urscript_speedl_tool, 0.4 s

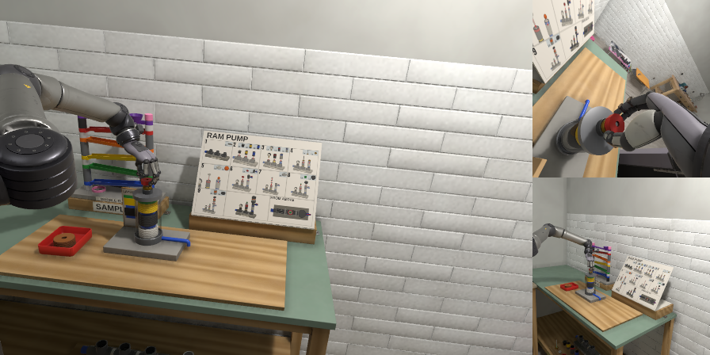R -313 382 945, 0 100 0, 89 0 -45, 28, tips 14 19 104, 20 59 105, 5 59 105, -8 34 55. Base. Camera 611, 3 34 94, 100 -9 0

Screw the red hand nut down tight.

speedl(in_tool([0.002, -0.001, 0.000, 0.00, 0.02, 0.82]), a=5)
rq_move(219)
set_thumb([0.001, 0.013, -0.005])
set_index([-0.002, -0.010, -0.004])
set_middle([0.000, -0.010, -0.002])
set_ring([0.000, 0.000, -0.006])
set_base([0.000, 0.000, 0.000])
